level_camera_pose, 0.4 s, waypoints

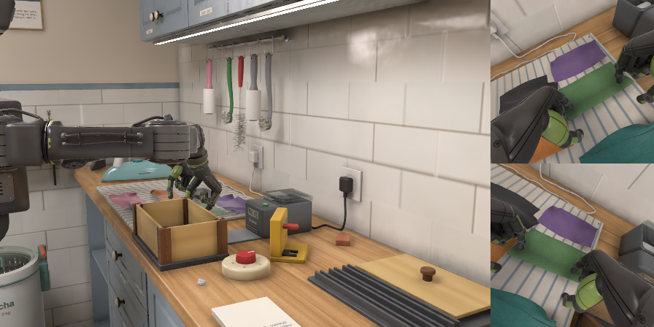R -142 361 1356, -40 92 6, 85 34 41, 28, tips 15 17 124, 15 77 126, 7 44 74, -10 40 66, -21 39 60. L -210 361 1479, -18 90 -39, -84 -35 -41, 27, tips 15 -18 124, 15 -77 125, 7 -43 74, -10 -40 66, -22 -39 60. Base. Camera 406, 0 17 99, 100 1 0
R464590589460592506585534541028t500500500i500500500m500500500r500500500l500500500 L447590620482590461416465459027t500500500i500500500m500500500r500500500l500500500 B500500500

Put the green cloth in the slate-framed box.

R465591589460592506584534541028m500500499 L447591620482590460416465459027r500500501l501500500
